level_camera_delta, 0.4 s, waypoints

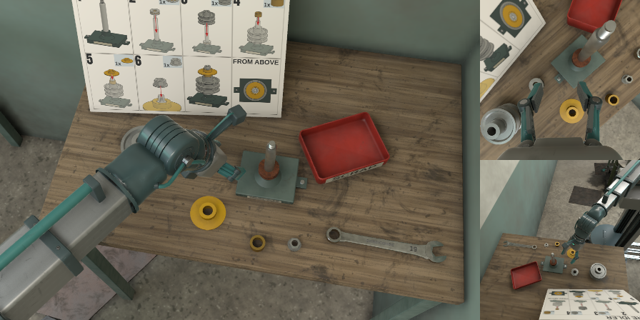R -25 904 422, 36 88 31, 65 0 -76, 62. Base. Camera 1008, 0 91 42, 100 0 0

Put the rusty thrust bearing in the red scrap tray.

R571525494513501483500 B500500500
